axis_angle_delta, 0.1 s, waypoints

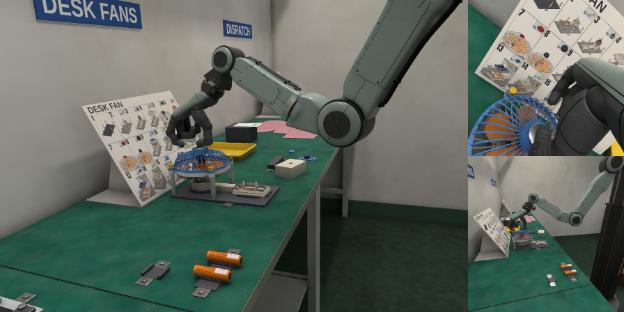R 681 -123 926, -1 0 -100, 100 -1 -1, 23, tips 22 28 126, 23 86 130, 8 53 90, -13 49 79. Base. Camera 180 750 1156, 38 -89 -25, -92 -38 -6

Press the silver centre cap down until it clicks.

position: 0.0 0.0 -1.4; rotation: 0.41 -0.90 0.15 0.3; gripper: 2.6; thumb: 0.1 -0.3 0.3; middle: 0.0 0.0 -0.1; ring: 0.0 0.0 -0.1
base: 0.0 0.0 0.0
